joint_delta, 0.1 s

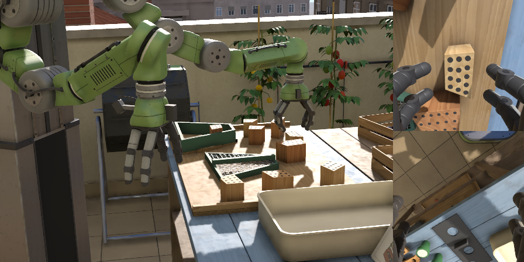R joints 6 -47 96 68 108 162 11, 397 -230 229, 0 0 -100, 0 100 0, 126, tips 18 -74 147, 18 74 147, -18 74 147, -18 -74 147. L joints 49 40 13 41 39 -116 -157, 454 629 99, 0 -1 -100, 84 55 -1, 65, tips 18 41 147, 18 -41 146, -18 -41 147, -18 41 147. Torso joints 782. Base. Camera 951 -1197 613, -41 87 -27, 91 42 -3

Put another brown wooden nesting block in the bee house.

L500500499500499503499494t500496500i500504500m500504500r500496500 B500500500
